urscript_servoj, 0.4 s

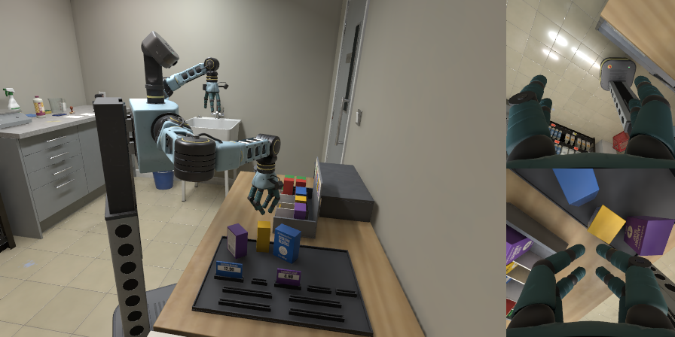R joints 67 97 -71 131 -92 86 29, 335 -370 985, -1 -2 -100, -100 -9 1, 14, tips 18 -15 131, 19 15 131, -19 15 131, -19 -15 131. L joints 145 73 -112 105 -66 115 -56, 380 359 1221, 0 0 -100, 0 -100 0, 112, tips 19 66 131, 19 -66 131, -19 -66 131, -19 66 131. Torso joints 733. Base. Camera -73 -1109 1431, 41 85 -34, 90 -42 4
servoj([1.1681, 1.6899, -1.2430, 2.2792, -1.5984, 1.5015, 0.5043]) # right
rq_move(224) # right
set_thumb([0.018, -0.015, 0.131]) # right
set_index([0.019, 0.015, 0.131]) # right
set_middle([-0.019, 0.015, 0.131]) # right
set_ring([-0.019, -0.015, 0.131]) # right
servoj([2.5272, 1.2675, -1.9607, 1.8250, -1.1575, 2.0100, -0.9749]) # left
rq_move(0) # left
set_thumb([0.019, 0.066, 0.131]) # left
set_index([0.019, -0.066, 0.131]) # left
set_middle([-0.019, -0.066, 0.131]) # left
set_ring([-0.019, 0.066, 0.131]) # left
set_torso([0.733])
set_base([0.000, 0.000, 0.0000])

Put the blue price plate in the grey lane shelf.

servoj([1.2030, 2.1926, -1.4451, 2.2836, -1.4345, 1.3610, -0.5867]) # right
rq_move(223) # right
set_middle([-0.019, 0.016, 0.131]) # right
servoj([2.5256, 1.2652, -1.9615, 1.8230, -1.1593, 2.0081, -0.9762]) # left
set_base([0.000, 0.000, 0.0001])
